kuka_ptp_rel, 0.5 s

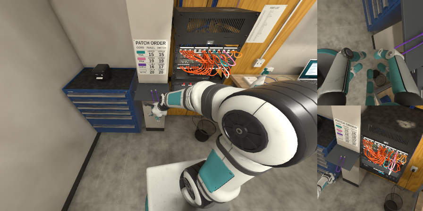R joints -12 -2 135 18 21 67, 505 121 1025, 41 20 -89, 33 -94 -6, 41, tips 0 -29 146, 27 -9 146, 17 23 146, -17 23 146, -28 -9 146. Torso joints 675. Base. Camera 20 175 1622, 68 -10 -73, -15 -99 0

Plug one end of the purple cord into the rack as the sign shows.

PTP_REL {A1 -5.53, A2 3.81, A3 9.56, A4 3.56, A5 -36.11, A6 22.20}
GRIP(39.3)
SET_thumb({thumb_x 0.0, thumb_y 0.3, thumb_z 0.0})
SET_index({index_x 0.5, index_y 0.1, index_z -0.2})
SET_middle({middle_x -0.1, middle_y -0.2, middle_z -0.2})
SET_ring({ring_x 0.4, ring_y -0.2, ring_z -0.2})
SET_little({little_x 0.5, little_y 0.2, little_z -0.2})
